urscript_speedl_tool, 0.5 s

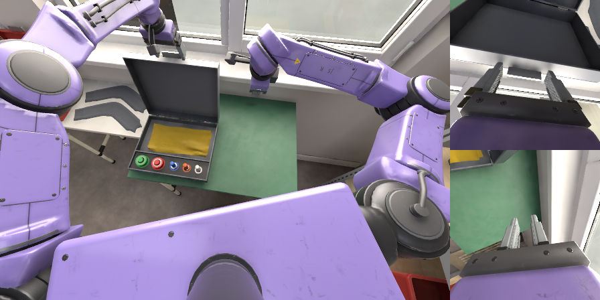R 106 440 429, 6 91 40, 14 -41 90, 26. L -199 426 574, 4 96 29, -99 0 16, 88. Base. Head -11 66. Camera 763, 0 91 41, 100 0 0

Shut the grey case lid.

speedl(in_tool([0.000, 0.000, 0.000, 0.00, 0.00, 0.00]), a=5) # right
rq_move(184) # right
speedl(in_tool([0.049, -0.001, -0.020, 0.01, 0.09, 0.00]), a=5) # left
rq_move(85) # left
set_base([0.000, 0.000, 0.000])
set_head([0.00, 0.00])
